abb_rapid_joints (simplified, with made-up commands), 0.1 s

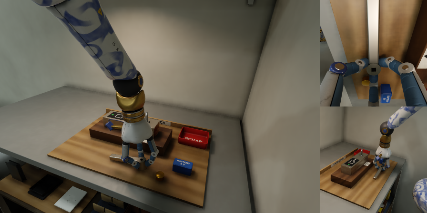R joints -10 21 -18 121 -2 39 34, 434 -71 37, -2 -14 -99, 78 -62 7, 20, tips 0 -18 146, 16 9 147, -15 9 146. Torso joints 453. Camera 56 -186 411, 89 15 -43, 19 -98 4
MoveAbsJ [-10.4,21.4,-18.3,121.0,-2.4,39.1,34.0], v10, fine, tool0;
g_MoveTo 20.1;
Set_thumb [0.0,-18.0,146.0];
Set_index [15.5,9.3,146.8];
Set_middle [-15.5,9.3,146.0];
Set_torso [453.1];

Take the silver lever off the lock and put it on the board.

MoveAbsJ [-10.4,21.4,-18.2,121.2,-2.4,38.9,33.9], v10, fine, tool0;
g_MoveTo 5.2;
Set_thumb [0.0,-1.2,137.2];
Set_index [-7.5,-3.7,131.8];
Set_middle [5.9,-2.3,132.0];
